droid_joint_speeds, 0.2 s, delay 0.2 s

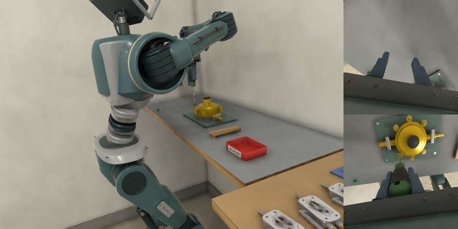R joints 107 -8 -92 79 -72 90 -92, 372 131 211, -1 -2 -100, -2 -100 2, 32. L joints 90 65 -88 88 90 -92 53, 483 402 134, 0 0 -100, 50 -87 0, 50. Torso joints 403. Base. Camera -234 -866 380, 41 87 -29, 88 -45 -11

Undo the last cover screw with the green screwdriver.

[-0.12, -0.01, 0.13, 0.02, -0.18, 0.12, -2.01, 1.00, 0.00, 0.00, 0.00, 0.00, 0.00, 0.00, 0.00, 0.54, 0.000, 0.000, 0.000, 0.00]
